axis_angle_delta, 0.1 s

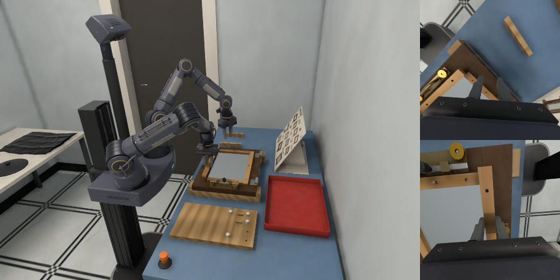R 354 156 110, 0 0 -100, -100 1 0, 23. L 413 440 153, 1 0 -100, 73 68 1, 31. Base. Camera 692 -1090 907, -22 87 -45, 97 22 -5

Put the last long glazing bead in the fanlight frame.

right position: 0.1 0.2 -0.4; gripper: 1.1
left position: 0.0 0.0 0.0; rotation: 1.00 -0.06 0.00 0.1
base: 0.0 0.0 0.0
